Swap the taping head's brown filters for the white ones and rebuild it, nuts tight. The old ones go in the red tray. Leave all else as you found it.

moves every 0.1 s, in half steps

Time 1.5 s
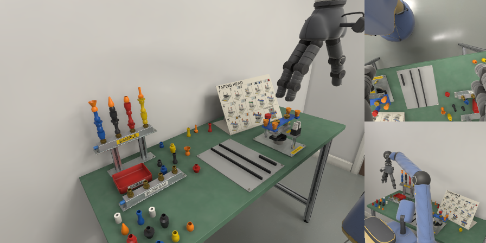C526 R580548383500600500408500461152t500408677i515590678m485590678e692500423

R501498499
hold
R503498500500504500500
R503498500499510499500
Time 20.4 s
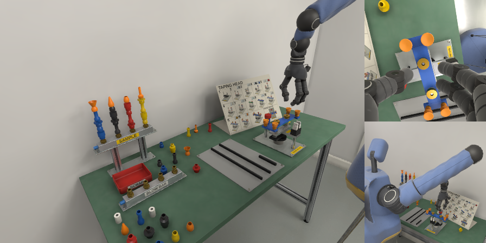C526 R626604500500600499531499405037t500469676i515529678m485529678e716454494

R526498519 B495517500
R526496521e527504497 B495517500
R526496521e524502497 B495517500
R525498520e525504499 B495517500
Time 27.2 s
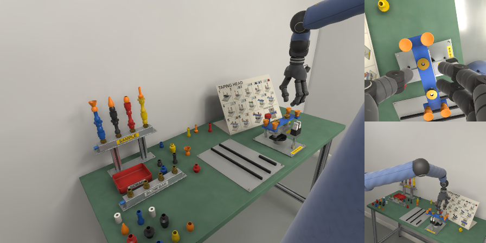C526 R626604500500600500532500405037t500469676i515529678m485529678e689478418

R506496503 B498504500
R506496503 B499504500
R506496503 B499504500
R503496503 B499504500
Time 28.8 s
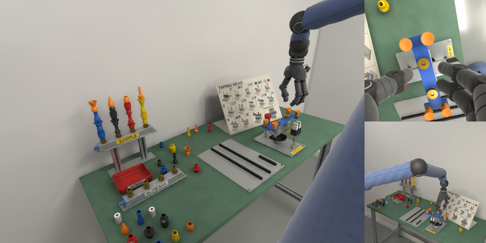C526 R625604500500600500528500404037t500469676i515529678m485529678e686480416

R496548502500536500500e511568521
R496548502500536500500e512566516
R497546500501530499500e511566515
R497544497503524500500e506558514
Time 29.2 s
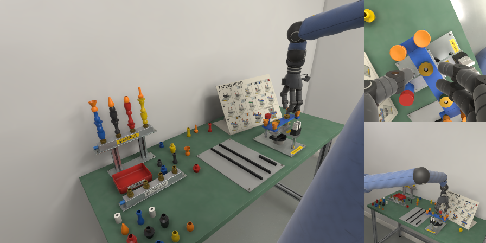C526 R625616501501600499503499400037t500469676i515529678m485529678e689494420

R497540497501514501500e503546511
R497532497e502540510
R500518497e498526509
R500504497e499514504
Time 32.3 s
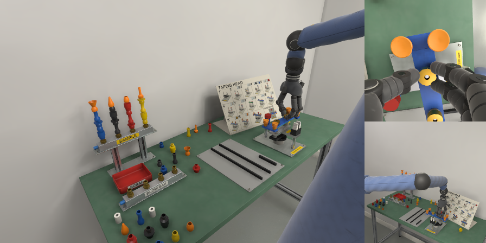C526 R624623502500600500539500408015t500480675i515517677m485519678e690501421

hold
Rt500514494i500490496m500488496
Rt500499500i500499500m500499500
Rt500499500i500501500m500501500
Rt500498500i500503500m500503500
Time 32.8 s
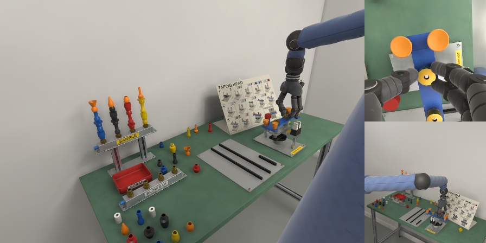C526 R624623501500600500539500408019t500477676i515518677m485520678e690501421

Rt500499500m500503500
Ri500502500
hold
Ri500501500
R502496491
R506496481
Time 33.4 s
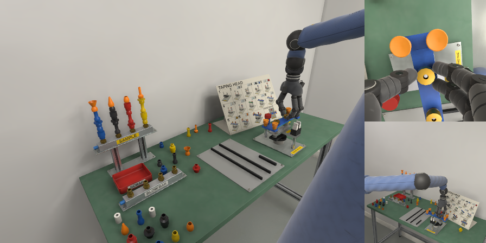C526 R624623501500600500539500408024t500475676i515521677m485523678e691501421

R499498472
R483498468t500503499
R472498480t500506498
R472498504t500509497
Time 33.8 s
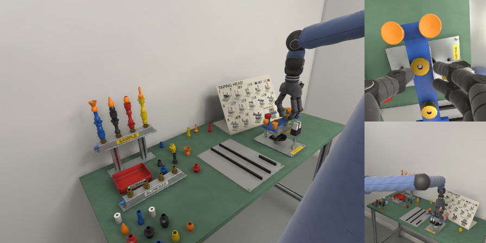C526 R621623497500600500539500408026t500473677i515521677m485523678e692502420

R486498530t500508497
R505496548t500503499i500502500m500501500
R526496540t500500501
R542500516t500498501i500490498
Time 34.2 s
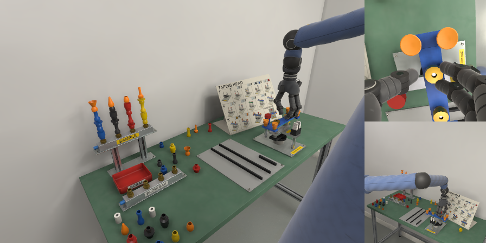C526 R623623504500600499539499408030t500477675i515530679m485531679e687502423

R548500489i500487497
R541498470503498500500i500493498m500491497
R515496460i500499500m500492498
R483494463i500502501m500498500
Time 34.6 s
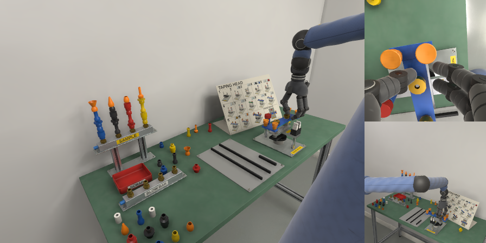C526 R630623499500600500539500408027t500472677i515521677m485523677e695503418

R462494471t500500501i500503501
R448496474t500506499m500502501
R453498487t500512497m500501500e467494521
R468496509t500514497
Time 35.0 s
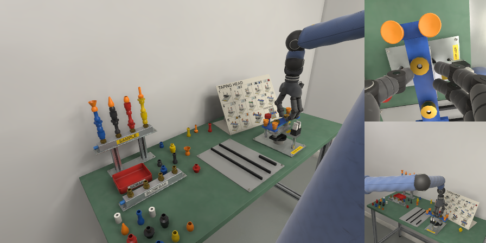C526 R621623497500600500540500408028t500473677i515523678m485524678e692502420

R487496532t500510497
R508498548t500502500
R527498541t500497501
R542500516i500492499
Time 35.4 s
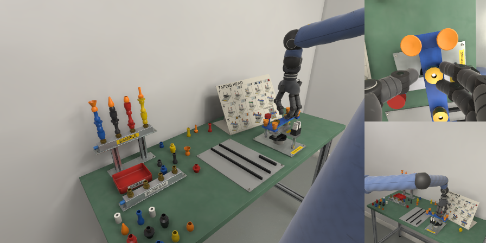C526 R623623504500600499540499408031t500477676i515529679m485532679e687502423

R545500489i500490498
R537500469i500496499m500490498
R514496458t500499500i500499500m500492498
R486492462i500501500m500498499e508498494
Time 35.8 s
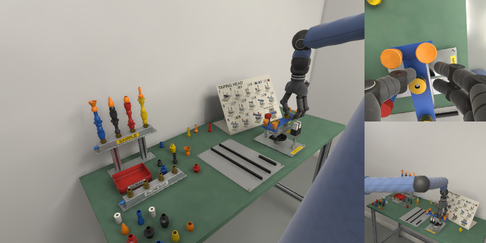C526 R630623499500600500539500408029t500471677i515523678m485523677e695504418

R463494472m500501500
R448496474
R453496487t500512497
R469496510t500513497
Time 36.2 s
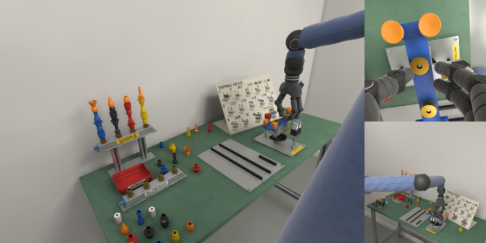C526 R621623497500600500540500408029t500473677i515524678m485524678e692502420

R489498533t500510497
R508498548t500501500
R526498540t500497501i500498500
R540500515i500492499e507500495
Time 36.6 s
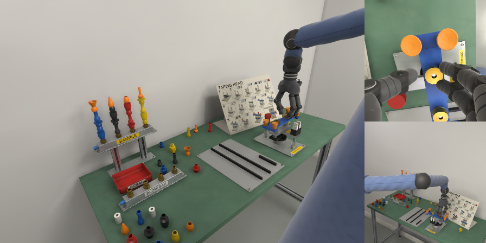C526 R623623504500600499540499408031t500477676i515532679m485529678e688502423

R545500489i500490499e530506482
R537498469i500496499m500490498e543510474
R515496460i500499500m500492499e532508480
R486494462i500501500m500497500e507502495
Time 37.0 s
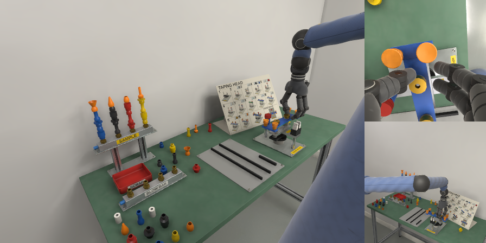C526 R629623500500600500540500408027t500474677i515523678m485524678e695503418

R463496469m500500501
R448496474m500502500
R454498488t500512498i500501500
R469498510t500513497m500501500
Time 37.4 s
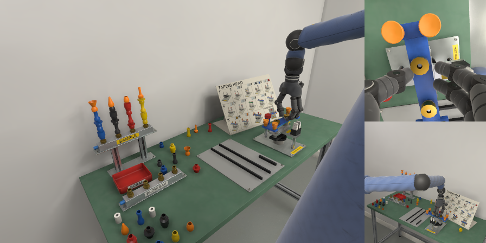C526 R621623497500600500540500408029t500473677i515524678m485524678e692502420

R487498532t500509498
R508496548t500502499
R526498540t500498500
R540498515t500496501i500492498e511504494
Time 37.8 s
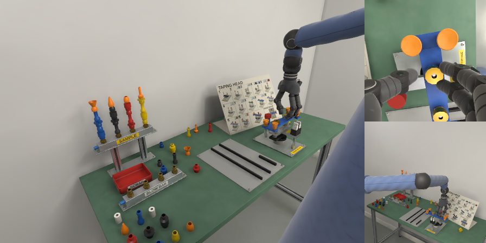C526 R623622504500600499540499408032t500476676i515530679m485532679e688502423

R546498488i500490498m500495499e530504482
R540500468i500495499m500490498e539506476
R515498460i500499500m500492498
R483494463i500501500m500498499
